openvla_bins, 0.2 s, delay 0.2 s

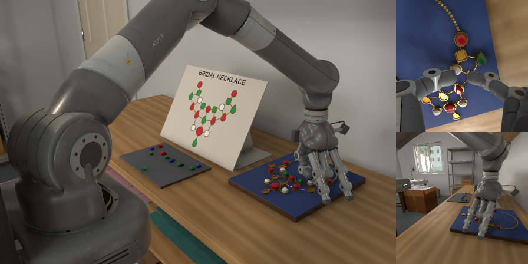R 315 134 978, 4 95 30, 23 28 -93, 15, tips 0 -20 158, 30 117 163, 0 18 160, -30 117 164. Camera 1324, -3 -93 -36

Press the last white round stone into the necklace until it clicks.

129 134 130 128 128 128 25 128 128 128 128 129 127 128 128 128 128 129 127
